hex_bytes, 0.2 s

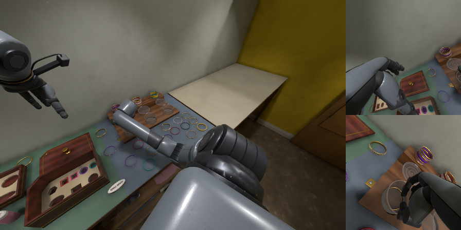R -274 578 497, 15 99 -9, -62 16 76, 4, tips 18 32 107, 25 61 109, 6 44 74, -13 40 66. L -392 247 300, 0 100 0, 81 0 -59, 96, tips 17 13 122, 29 -106 123, 6 -107 125, -18 -107 121. Base. Head -54 43. Camera 630, 0 68 73, 100 0 0

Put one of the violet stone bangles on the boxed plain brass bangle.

8037FB7F6800800800F5B800800800800800800800800800800800800800800800800800800000800800800800800800800800800800800800800800800800800
